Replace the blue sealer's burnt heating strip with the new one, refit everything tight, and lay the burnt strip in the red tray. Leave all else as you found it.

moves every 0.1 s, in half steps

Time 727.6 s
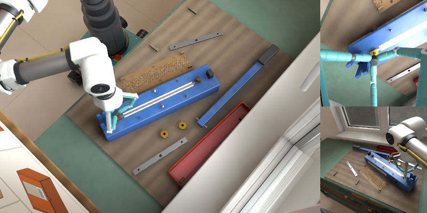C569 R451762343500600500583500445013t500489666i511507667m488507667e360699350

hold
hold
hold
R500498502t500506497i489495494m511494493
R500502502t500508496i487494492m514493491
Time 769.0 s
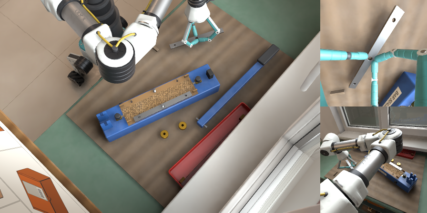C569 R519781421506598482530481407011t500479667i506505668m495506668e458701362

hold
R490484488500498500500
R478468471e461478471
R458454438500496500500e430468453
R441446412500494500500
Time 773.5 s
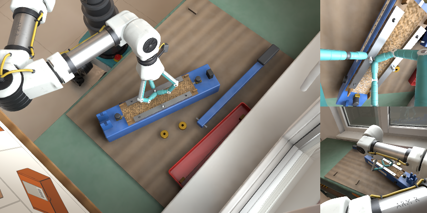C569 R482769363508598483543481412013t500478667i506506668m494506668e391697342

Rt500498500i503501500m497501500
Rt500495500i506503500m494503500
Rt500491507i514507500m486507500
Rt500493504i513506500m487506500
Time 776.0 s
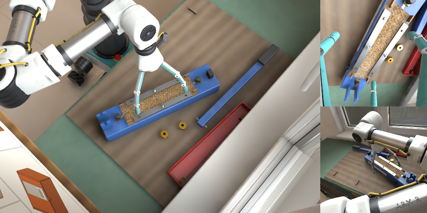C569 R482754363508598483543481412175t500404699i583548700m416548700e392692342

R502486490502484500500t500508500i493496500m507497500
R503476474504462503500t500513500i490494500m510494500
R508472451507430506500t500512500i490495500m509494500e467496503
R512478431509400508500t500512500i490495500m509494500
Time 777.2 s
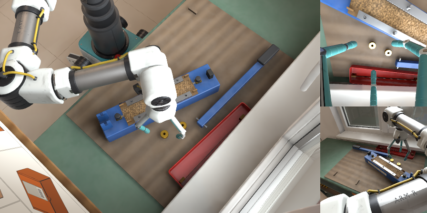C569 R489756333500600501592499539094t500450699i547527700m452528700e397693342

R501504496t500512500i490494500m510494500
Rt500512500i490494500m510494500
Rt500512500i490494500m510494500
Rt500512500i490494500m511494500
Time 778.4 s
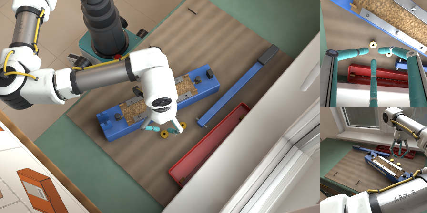C569 R489756332500600500591500542031t500478699i518510698m481511698e397694342

Ri505503502
hold
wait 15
R500512502
R500528502
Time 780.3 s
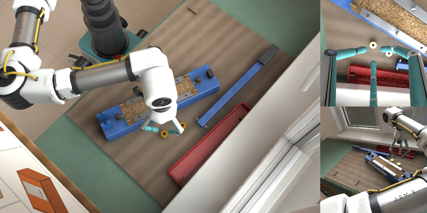C569 R489756332500600500591500542038t500475699i522513700m478512699e397694342

R498542502
R500548502
R500550502
R500550502
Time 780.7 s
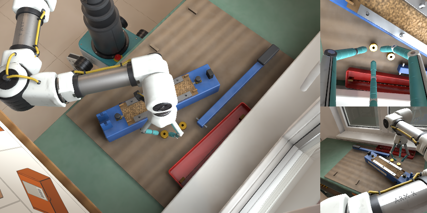C569 R489764332500600500591500542038t500475699i522513700m478512699e397697342

R499550504
R499550504
R499548504e498512500
R500542502
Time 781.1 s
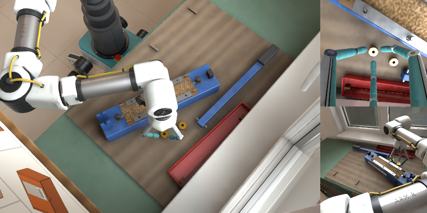C569 R489773332500600500591500542038t500475699i522513700m478512699e397700342

R500526502498498500500
hold
R499502504
Rt500502500i497499500m502499500
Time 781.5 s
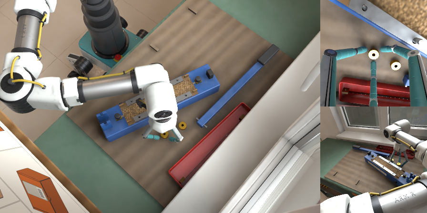C569 R489777332500600500590500543038t500475699i522513700m478512699e397700342

Rt500504500i495497500m504498500
Rt500504500
Rt500504500i495497500m504498500
Rt500504500i495497500m504498500
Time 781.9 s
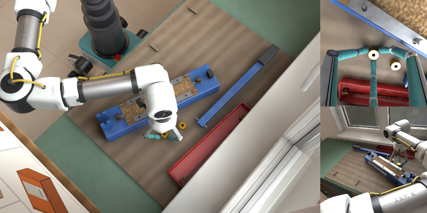C569 R489777332500600500590500543028t500479699i517510700m482510699e397700342

Rt500504501i495497500
Rt500504500i499500499m504498500
Rt500504498i493496497m505497498
Rt500511496i484491494m514492495
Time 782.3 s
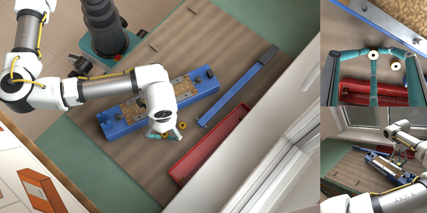C569 R489777332500600500590500543024t500482700i515509700m484509700e397700342

Rt500516494i478486491m520488491
Rt500512496i483489494m516491494
Rt500512496
hold
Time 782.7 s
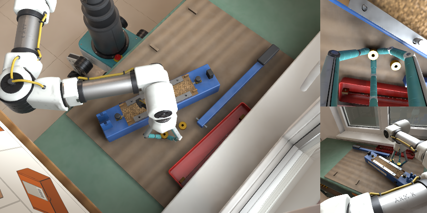C569 R489777332500600500590500543021t500482699i513508699m485509699e397700342

hold
R500486502
R500476502
R500468502
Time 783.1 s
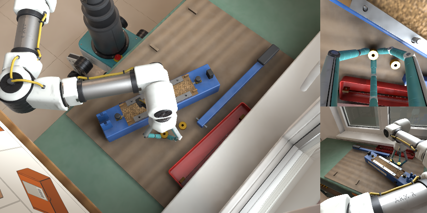C569 R489775332500600500590500543021t500482699i513509699m485509699e397700342

R499468504
hold
R499486504
R500494502i485488493
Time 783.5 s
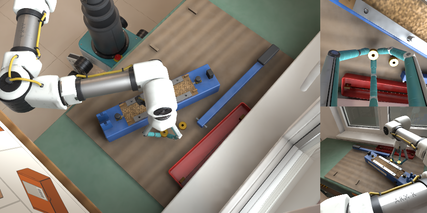C569 R488772332500600500590500543021t500482699i513508699m485509699e397699342

hold
hold
hold
R500476508500486500500
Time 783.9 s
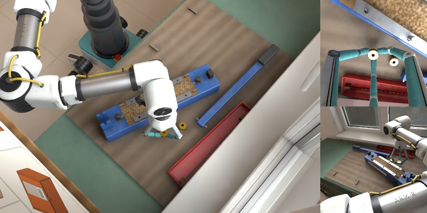C569 R489772332500600500590500543021t500482699i514508699m485509699e397699342

R499454512500468500500
R499436522500432500500
R498436530500402500500
R497444534500378500500e496482501
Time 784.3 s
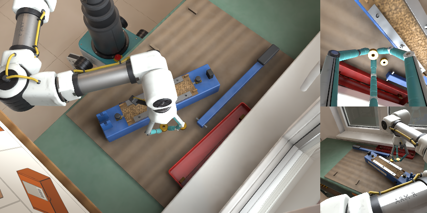C569 R488763335500600500567500575021t500482699i514508699m485509699e397697342

R496454538500368500500t500514495i482488492m517489493e502486500
R498462538500364500500t500516494i479486491m519488492e502490500
R498468538500362502500t500518494i477485490m521486491e502494500
R498472538500362500500e502494500
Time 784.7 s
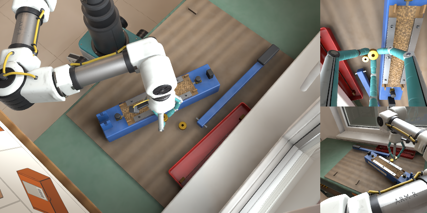C569 R488757341500600500495500600021t500482698i513508699m485508699e396695342

R498476540500362500500e502496500
R498480540500362500500i478484490m522487491e500498500
R498484538500362500500
R498488538500364500500
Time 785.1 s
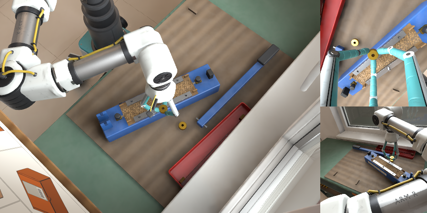C569 R488754347500600500425500566020t500482698i513508699m485508699e397694342

R497492536500372500500
R498500530500398500500
R497506522500428500500e500504500
R498508512500460500500e500504500
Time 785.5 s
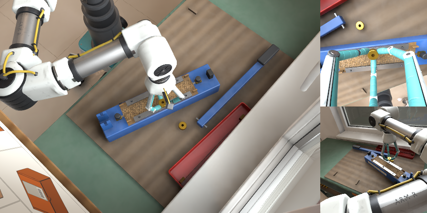C569 R487755352500600500401500515020t500482698i513508699m485508699e397695342

R499504506t500512497i486488494m514490495e496502499
R499500504500494500500e498502500
Re500502500
Rt500513496m514491495
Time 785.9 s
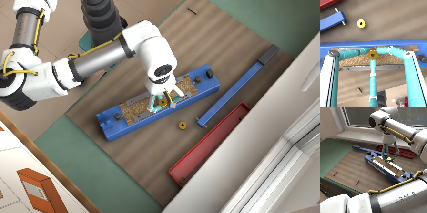C569 R487755352500600500401500510021t500481699i514507699m485508699e397695342

hold
hold
R498498502
R495498503
hold
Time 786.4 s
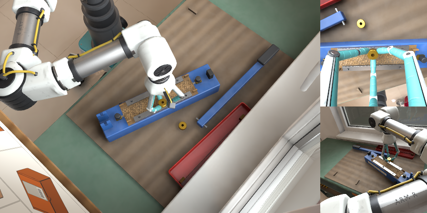C569 R487755352500600500401500510021t500481699i514507699m485508699e397695342

hold
hold
R500498502500498500500
R500502502
R499504504
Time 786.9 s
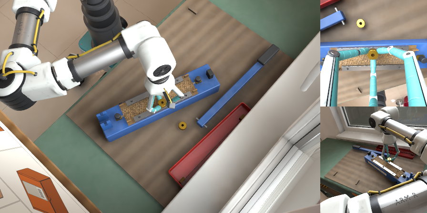C569 R487756352500600500400500510021t500481699i514507699m485508699e396695342

R499508504
R499508504
R499508504
R500508502
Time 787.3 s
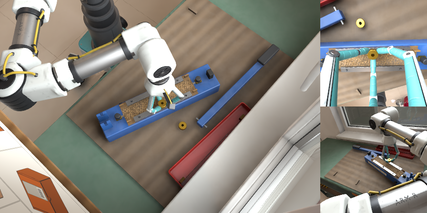C569 R487758352500600500400500510021t500481699i514507699m485508699e396696342

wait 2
Rt500515495i485488493m515490493
Rt500514496i486488494m514490494
hold
Rt500513496
R502498502498520500500
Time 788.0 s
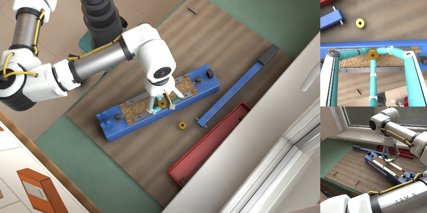C569 R487758352500600500400500510021t500481699i514507699m485508699e396696342

R502498502498558500500
R502498502500594500500t500514495i485488493m515489494
R500498502500616500500t500516495i482487492m517488493
R500500502500624500500t500518494i480485491m520486491
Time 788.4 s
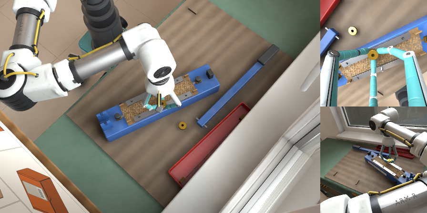C569 R487758352500600500418500557021t500482699i514507699m485508699e396697342

R500500502500626500500t500519494i479484490m521485491
R500502502500626500500
R500502500500626500500
R500502500500628500500
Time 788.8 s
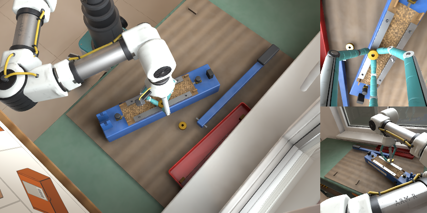C569 R487759352500600500475500597021t500482699i514507699m486509699e396697342

R500502500500628500500
R498500500500626500500
R498500500500626500500
R498500500500626500500t500518494i478484490m520483491
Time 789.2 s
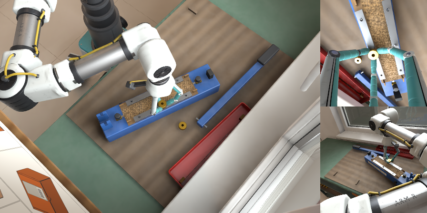C569 R487759352501600500546500589021t500483699i514507699m486509699e396698342

R498500500500626502500
R496500501500626502500
R496500501500626500500
R496500501500628500500
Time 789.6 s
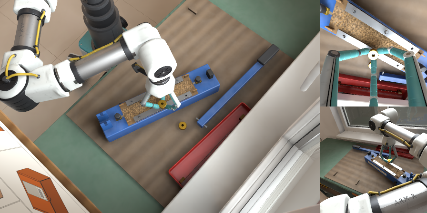C569 R487759352501600500593500537021t500483698i514508699m486509699e397698342

R496500501500628500500
R496502501500626500500
R496500501500626500500
R496500501500626500500
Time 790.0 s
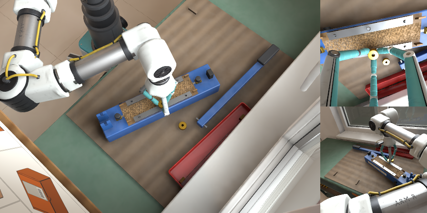C569 R488759352501600500594499466021t500483698i514508699m486509699e396699341

R496500501502626502500
R495502503502626502500
R495500503500626500500i477485490m518483491
R495500503500626500500
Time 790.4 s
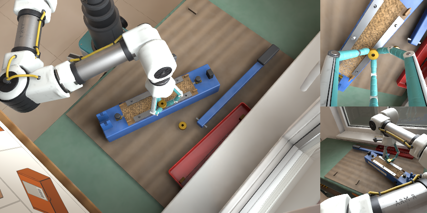C569 R487759352501600500549499413021t500482699i514507699m486508699e397700341

R495500503500626500500
R497502504500626500500
R497502505500626500500
R497500505500626500500
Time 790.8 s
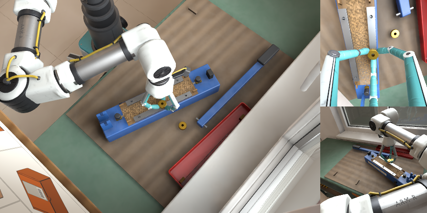C569 R487759352501600499479500402021t500482699i514507699m486508699e397700341

R497500505502626500500
R497500504502626500500t500516495i480486491m517485492
R499500504502598500500t500507498i491494497m508493497
R499500504500558502500t500499500i500501500m500501500
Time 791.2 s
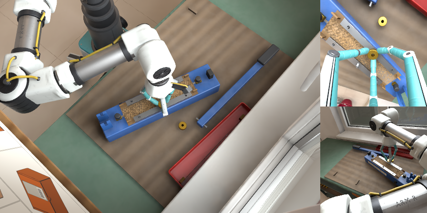C569 R487759352500600500424500435022t500481699i514507699m485508699e396701341

Ri501501500m499501500
Rt500499500i501501500m498501500
R499500504t500498500i501501500m498500500
Rt500497500i503502500m497501500
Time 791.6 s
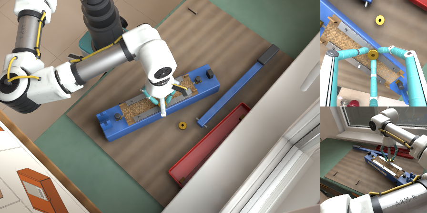C569 R487759352500600500421500439027t500479699i516509700m483509699e397701341

Rt500497500
Rt500499500i503502500m498501500
R500498502500486498500i503502500m498501500
R500498502500442500500t500500501
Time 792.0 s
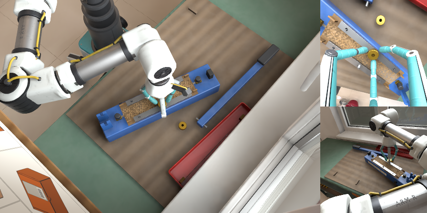C569 R487759352500600500423500436033t500477699i520511700m480511699e397701341

R502496502500394500500m499501501e500500500
R503494505500362500500
R505494505500350500500t500499500
R503494505500346500500
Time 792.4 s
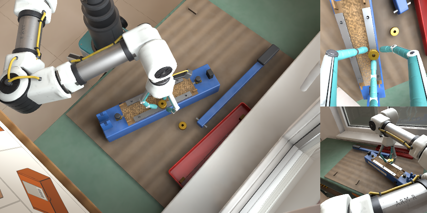C569 R487759352500600500488500401035t500476700i521512700m480512700e397701341

R502496502500346500500e500502500
R500496502500346500500m499500500
R500498502500346500500
R499498504500346500500
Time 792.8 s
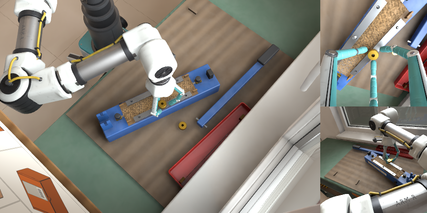C569 R488759352500600500570500428036t500476700i521512700m479512700e398701341

R499498504500346500500e500502500
R499496504500346500500
R500496502500346500500
R500498502500344500500
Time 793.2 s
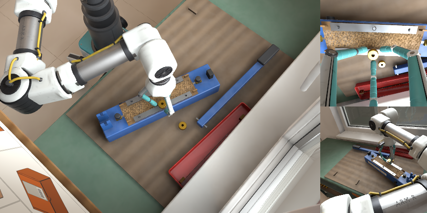C569 R488759352500600500600500508036t500476700i521512700m479512700e398702341

R500498502500344500500e496502501
R499498504498346500500
R499496504498346500500
R499498504498346500500
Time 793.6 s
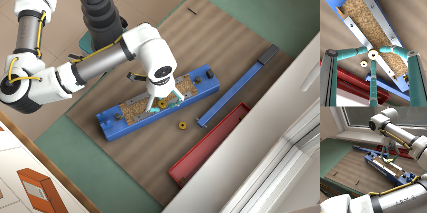C569 R488759352500600500556500583036t500476700i521512700m479512700e398702342

R500498502500346500500e498504500
R500498502500346500500
R500496502500346500500
R499496504500344500500
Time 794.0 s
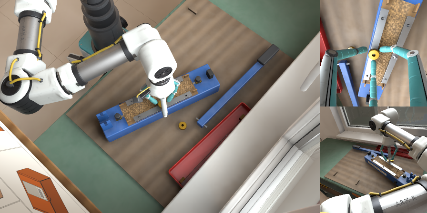C569 R488759352500600500471500596036t500476700i521512700m479512700e398703342

R499498504500344500500e498502500
R499498504498346500500
R500498502498346500500t500505500i496498500m504498500
R500496502498346500500t500506500i495498500m505498500
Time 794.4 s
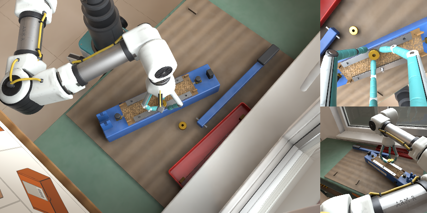C569 R488759352500600500407500538031t500478700i519511700m481511700e398703341

R500496502500360500500t500506500i495498500m505498500e500500500
R499498504500404500500t500506500i495497500m505497500
R500498502500466500500t500506500i500499500m501500500
R499498504500542500500t500502499i498497499m503498499
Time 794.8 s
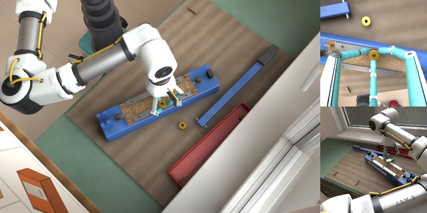C569 R488759352500600500400500490024t500483700i517511700m483509700e398703341

R499498504500602500500t500509496i488492495m513494495
R499498504500638500500t500516494i478487491m522487491
R500498502500652500500t500520493i473487489m524484489e494496501
R500496502500654500500t500517494i476489491m520485491
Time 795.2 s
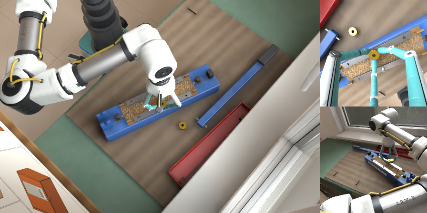C569 R488759352500600500421500561021t500484699i516509699m486510699e398704341

R500496502500654500500t500519493i474488489m521484490
R499496504500654500500m522484490
R499496504500654500500e498498500
R501496504500654500500
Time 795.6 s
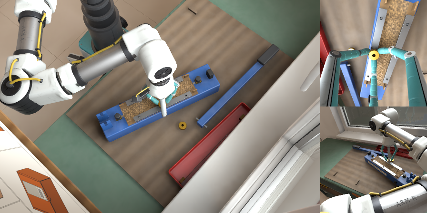C569 R487759352500600500497500600021t500484699i515509699m486509699e398703342

R501496504500654500500
R501496504500656500500
R501496504500656500500e498496500
R501496504500656500500i475488490m521483490
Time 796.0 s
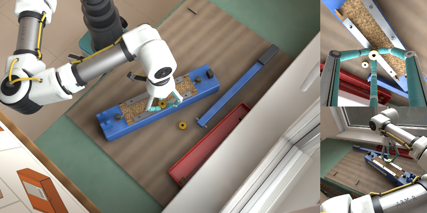C569 R487759352500600500576500565021t500484699i515509699m486509699e398703341

R501496504500654500500
R501496504500654500500
R501496504500654500500e500496500
R502496502500654500500
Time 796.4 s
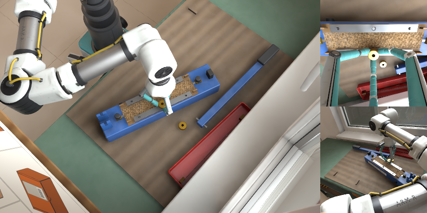C569 R487759352500600500598500482021t500484699i514510699m485508699e398702341

R502496502500654500500
R502496502500656500500
R502496502498656500500i478487491m524486490e494496501
R500496502498656500500
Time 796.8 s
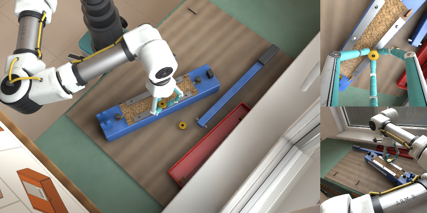C569 R487759352500600500548500412021t500484699i513510699m484508699e398702341

R500496502498654500500
R500496502500654498500
R500496502500654498500e496496499
R500496502500654500500
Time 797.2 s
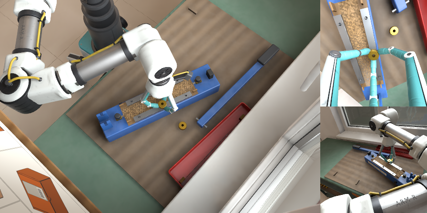C569 R487759352500600500463500407021t500484699i514510699m485508699e397701342

R501496504500640500500t500513496i485491494m516490494
R501496504500596500500t500503499i496498499m504497499
R499496504498550500500t500499500i501500500m499500500
Rt500498500i501500500m499500500
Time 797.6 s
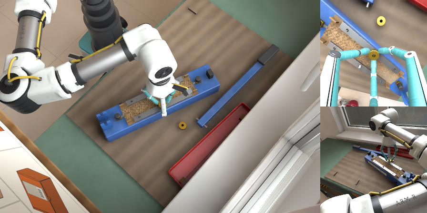C569 R488759352500600500421500439024t500483699i516510700m483510700e398701341

Rt500498500i501501500m498500500
R500498502500500500500t500498500i501501500m498500500
Rt500495500i504502499m496502499
hold
Ri503501500m498502500
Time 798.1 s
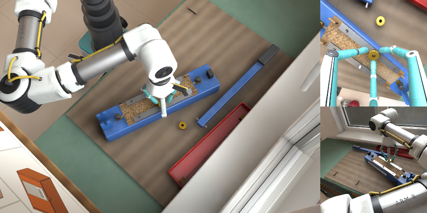C569 R488759352500600500420500439033t500477699i519512699m479511699e398701341

R499498504500482500500t500499500
R499498504500436500500
R499496504500390500500e494500501
R499496504500360500500t500499500
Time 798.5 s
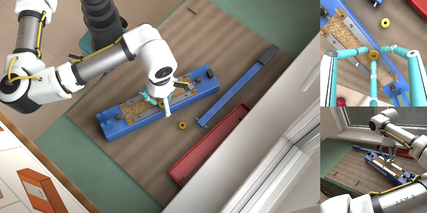C569 R488759352500600500441500420035t500477699i520513699m479512700e398701341

R500496502500350500500
R500498502500346500500
R500498502500346500500e498504500
R499498504500344500500
